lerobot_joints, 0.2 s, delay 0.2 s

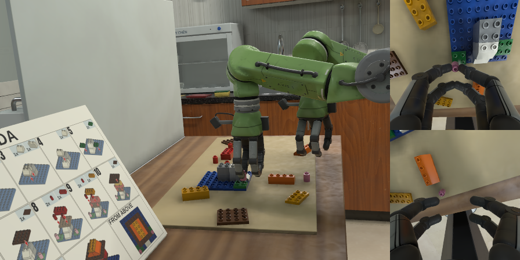R joints -34 -23 30 107 119 149 -105, 315 -41 74, 0 0 -100, -21 -98 0, 51, tips 18 -34 133, 18 34 133, -18 34 133, -18 -34 133. L joints -19 -14 51 64 135 126 -117, 457 71 55, 0 0 -100, -2 -100 0, 9, tips 19 13 145, 18 -12 146, -18 -5 142, -18 5 142. Torso joints 772. Base. Camera 234 1015 366, 35 -92 -20, -94 -34 -8
{"right_j1.pos": -33.8, "right_j2.pos": -23.5, "right_j3.pos": 29.5, "right_j4.pos": 106.9, "right_j5.pos": 119.4, "right_j6.pos": 148.6, "right_j7.pos": -104.6, "right_grip.pos": 41, "right_thumb_x.pos": 18.4, "right_thumb_y.pos": -33.8, "right_thumb_z.pos": 132.9, "right_index_x.pos": 18.4, "right_index_y.pos": 33.5, "right_index_z.pos": 132.7, "right_middle_x.pos": -18.4, "right_middle_y.pos": 33.7, "right_middle_z.pos": 133.2, "right_ring_x.pos": -18.4, "right_ring_y.pos": -33.6, "right_ring_z.pos": 133.2, "left_j1.pos": -18.7, "left_j2.pos": -14.0, "left_j3.pos": 51.3, "left_j4.pos": 63.9, "left_j5.pos": 135.2, "left_j6.pos": 126.1, "left_j7.pos": -117.0, "left_grip.pos": 7, "left_thumb_x.pos": 18.5, "left_thumb_y.pos": 12.5, "left_thumb_z.pos": 145.1, "left_index_x.pos": 18.4, "left_index_y.pos": -12.3, "left_index_z.pos": 145.6, "left_middle_x.pos": -18.4, "left_middle_y.pos": -4.9, "left_middle_z.pos": 142.3, "left_ring_x.pos": -18.4, "left_ring_y.pos": 4.7, "left_ring_z.pos": 142.4, "t1.pos": 771.7, "forward.pos": 0.0, "left.pos": 0.0, "turn_left.pos": 0.0}

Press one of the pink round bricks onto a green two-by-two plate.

{"right_j1.pos": -33.8, "right_j2.pos": -23.5, "right_j3.pos": 29.5, "right_j4.pos": 106.9, "right_j5.pos": 119.4, "right_j6.pos": 148.6, "right_j7.pos": -104.6, "right_grip.pos": 41, "right_thumb_x.pos": 18.4, "right_thumb_y.pos": -33.7, "right_thumb_z.pos": 133.4, "right_index_x.pos": 18.4, "right_index_y.pos": 33.7, "right_index_z.pos": 132.6, "right_middle_x.pos": -18.4, "right_middle_y.pos": 33.8, "right_middle_z.pos": 133.4, "right_ring_x.pos": -18.4, "right_ring_y.pos": -33.7, "right_ring_z.pos": 133.4, "left_j1.pos": -18.8, "left_j2.pos": -12.9, "left_j3.pos": 49.3, "left_j4.pos": 63.3, "left_j5.pos": 136.7, "left_j6.pos": 123.8, "left_j7.pos": -115.6, "left_grip.pos": 0, "left_thumb_x.pos": 18.5, "left_thumb_y.pos": -12.6, "left_thumb_z.pos": 130.5, "left_index_x.pos": 18.4, "left_index_y.pos": 25.6, "left_index_z.pos": 121.7, "left_middle_x.pos": -18.4, "left_middle_y.pos": 22.2, "left_middle_z.pos": 123.6, "left_ring_x.pos": -18.4, "left_ring_y.pos": -22.4, "left_ring_z.pos": 123.6, "t1.pos": 771.7, "forward.pos": -0.1, "left.pos": 0.0, "turn_left.pos": 0.0}
